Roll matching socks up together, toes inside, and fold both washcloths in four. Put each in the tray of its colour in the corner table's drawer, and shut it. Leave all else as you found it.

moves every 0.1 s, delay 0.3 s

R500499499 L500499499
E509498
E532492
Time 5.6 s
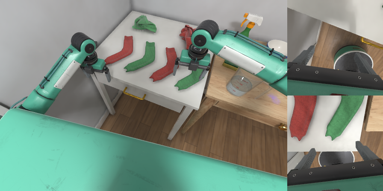C558 R551623354500600500597500474110e622578295 L439641368500600500596500474110e384622302 E514558

E565485
E599477
E625471
E638467
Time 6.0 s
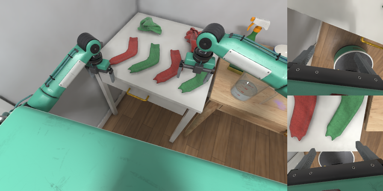C557 R559623350500600500595500468110e626578286 L448641371500600500594500467110e389622309 E518557

E636468
E619472
E590479
E554487
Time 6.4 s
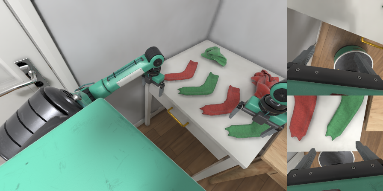C550 R607625303500600500566500425110e635580214 L522643375500600500566500425110e440624351 E548550

hold
hold
hold
hold
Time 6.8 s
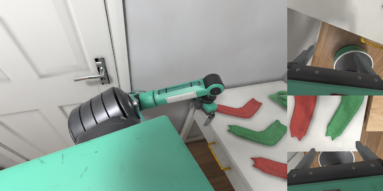C545 R625627256500600500534500406110e619582164 L572645355500600500534500406110e487626362 E569545

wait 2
E498500
E485500
E463500
E434500
E405500
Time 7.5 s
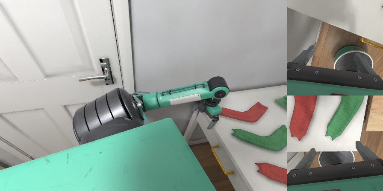C545 R626627254500600500533500406110e618582162 L574645354500600500533500406110e489626362 E570545

E378500
E356500
E340500
E331500
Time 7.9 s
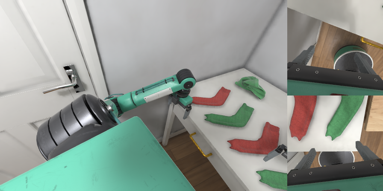C545 R614627290500600500558500419110e632582199 L536645371500600500558500419110e452626355 E553545

E330500
E335500
E347500
E366500
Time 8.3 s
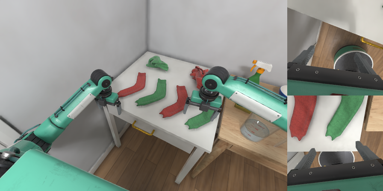C545 R551627350500600500596500473110e623582290 L440645364500600500596500473110e385626299 E515545

E391500
E420500
E452500
hold
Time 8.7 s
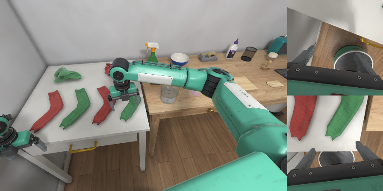C545 R469627358500600500593500536110e562582354 L372645303500600500593500536110e366626218 E478545

hold
hold
hold
hold
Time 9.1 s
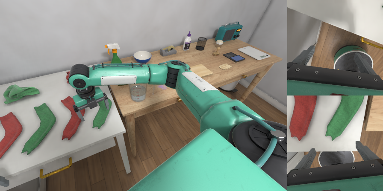C545 R443627349500600500583500556110e534582365 L359645275500600500583500555110e372626190 E465545

hold
L500496503500502500500e495496504
L500493507500505500500e490490506
L498489511500508500500e485484509
L498486514500511500500e481480511
L496482518500514500500e477474514
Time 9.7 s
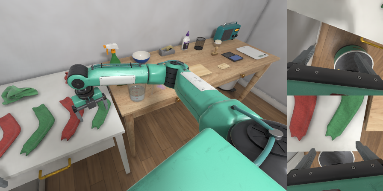C545 R442627349500600500583500556110e533582365 L358644275500600500584500554110e372625190 E465545

L496480522500516500500e476470518
L495481523501517500500e479471520
L495484524501517500500e483475521
L494488523500517500500e487478521
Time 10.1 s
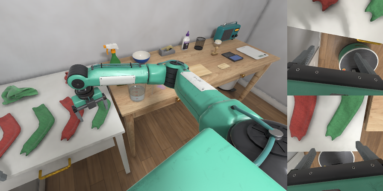C545 R442627349500600500583500556110e533582365 L357638282500600500592500538110e364617194 E465545

L493491523500517500500e489479521
L492495523501517500500e491481520
L491496524501516500500e492482521
L491496523500516500500e496487523
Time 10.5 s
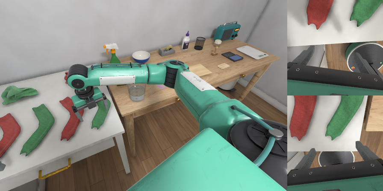C545 R442627349500600500583500556110e533582365 L354632292500600500599500514110e356605203 E465545

L492496523500517501500e499492524
L494495523501517501500
L494495523501517500500
L493496524500517500500
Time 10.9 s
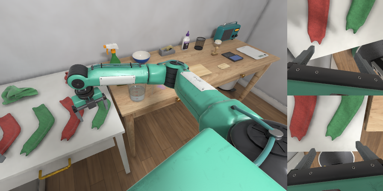C545 R442627349500600500583500556110e534582365 L351631302500600500599500489110e354598211 E465545

L492497523500516501500
L494496520500514501500
L495496516500512500500
L496497512501509500500
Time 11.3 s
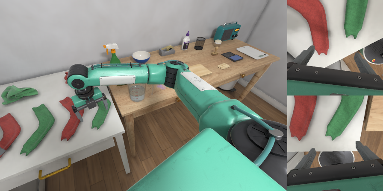C545 R442627349500600500583500556110e534582365 L348630312500600500594500465110e354595221 E465545

L498498509501507500500
hold
hold
hold
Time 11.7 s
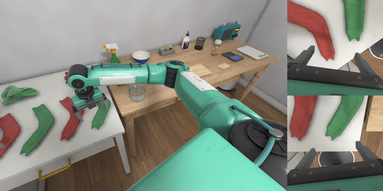C545 R442627349500600500583500556110e534582365 L345629319500600500587500450110e355593228 E465545

hold
hold
L501498499
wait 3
B503498500
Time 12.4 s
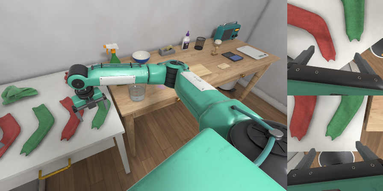C545 R442627349500600500583500556110e534582365 L345629319500600500586500448110e355592229 E465545

B511493500
B523486500
L502500503 B534478500
B543473500
B548470500
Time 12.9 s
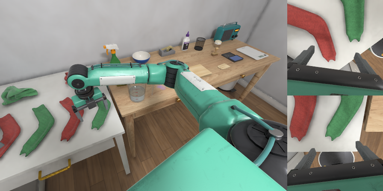C545 R442626349500600500583500556110e534582366 L345628320500600501586500448110e355592230 E465545

B548470500
B545471500
B540475500
B531481500
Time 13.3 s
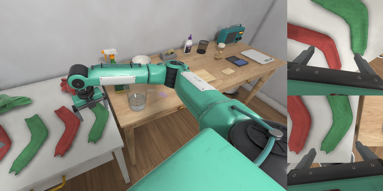C545 R442627349500600500583500556110e533582365 L345629320500600500586500448110e355592229 E465545

B520488500
hold
hold
hold
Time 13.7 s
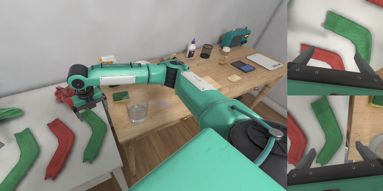C545 R442627348500600499583500556110e534582363 L345629319500600500586500448110e355592228 E465545

hold
hold
hold
hold
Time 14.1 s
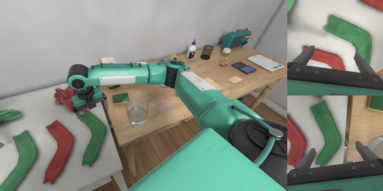C545 R442626349500600500583500556110e534582365 L345628319500600500586500448110e355592229 E465545

hold
hold
hold
hold
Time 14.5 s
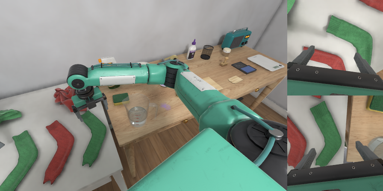C545 R442627349500600500583500556110e534582364 L345629319500600500586500448110e355592229 E465545

E510501
E534505
E567510
E599515
E621518
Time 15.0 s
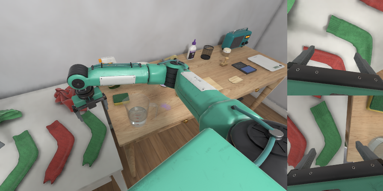C545 R443627349500600500583500556110e535582364 L346629321500600500585500448110e355592230 E465545

E628519
E617518
E591514
E555508
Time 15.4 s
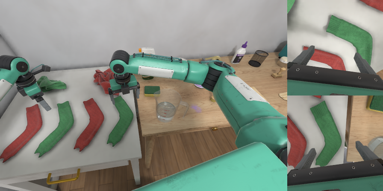C548 R487626362500600500597500524110e578581344 L386628368500600500562500422110e364591280 E485548

hold
hold
hold
hold
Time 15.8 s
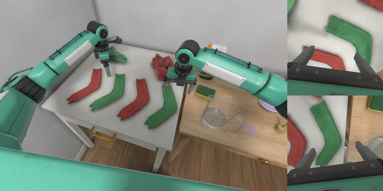C552 R542624355500600500598500481110e618580301 L453626403500600500524500403110e396590332 E510552

hold
hold
L496500501500501500460
L492502505500502500460
L487504509500503500460
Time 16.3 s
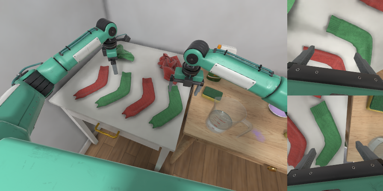C552 R546624354500600500597500478110e620580297 L458626404500600500521500402110e399590336 E512552

L483505511500505500474
L478507514501506500500
L475508517501507500500
L474509519500507500500
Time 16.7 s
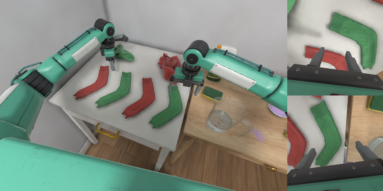C552 R546624354500600500597500478110e620580297 L454628408500600500517500401050e399590336 E512552

L474510518500507500500
L477515517501506500500
L480520514501504501500
L486522510
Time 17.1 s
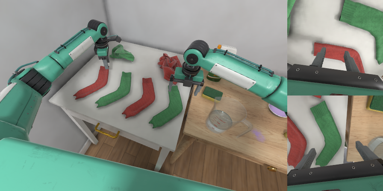C552 R546624354500600500597500478110e620580297 L444632415500600499507499400050e397588336 E512552

L491520506500501500500
L494516503
L497511502
L499505500
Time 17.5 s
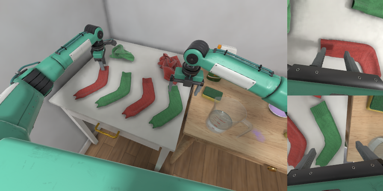C552 R546624354500600500597500478110e620580297 L436641421500600500502500400050e399589336 E512552

hold
hold
hold
hold
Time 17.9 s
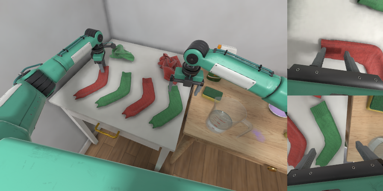C552 R546624354500600500597500478110e620580297 L435645422500600500501500400050e400590336 E512552

L501498499
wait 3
L501499499
L501500499
L501502499
L500502499
L500502499
L500502498
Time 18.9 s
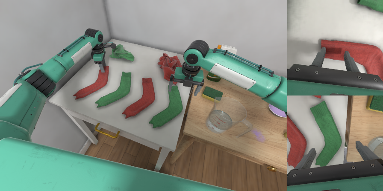C552 R546624354500600500597500478110e620580297 L435646422500600500501500400050e400590336 E512552

L501502498
L500502499
L500502499
L500502499
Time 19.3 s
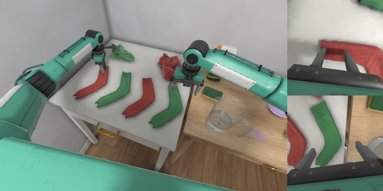C552 R546624354500600500597500478110e620580297 L435647422500600500501500400050e401591336 E512552

L501502499
L501502498
L500502498
L500501499
